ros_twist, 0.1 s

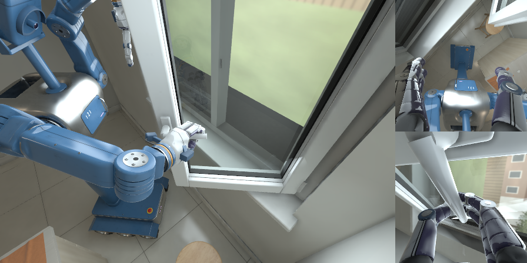R 698 -245 1412, 39 83 -40, 17 36 92, 0, tips 0 -5 141, 12 -4 143, -12 -2 144. L 452 50 1516, 0 0 -100, 1 -100 0, 126, tips 0 75 145, 12 -74 147, -12 -74 147. Camera 751 -593 1794, -10 67 -73, 99 9 -5

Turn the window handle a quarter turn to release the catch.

right_twist: {linear: {x: 0.007, y: -0.051, z: -0.006}, angular: {x: -0.07, y: 0.03, z: 0.11}}
right_gripper: {position: 0.000}
right_thumb: {thumb_x: 0.000, thumb_y: 0.000, thumb_z: 0.000}
right_index: {index_x: 0.000, index_y: 0.000, index_z: 0.000}
right_middle: {middle_x: 0.000, middle_y: 0.000, middle_z: 0.000}
left_twist: {linear: {x: 0.000, y: 0.000, z: 0.000}, angular: {x: 0.00, y: 0.00, z: 0.00}}
left_gripper: {position: 0.126}
left_thumb: {thumb_x: 0.000, thumb_y: 0.000, thumb_z: 0.000}
left_index: {index_x: 0.000, index_y: 0.000, index_z: 0.000}
left_middle: {middle_x: 0.000, middle_y: 0.000, middle_z: 0.000}
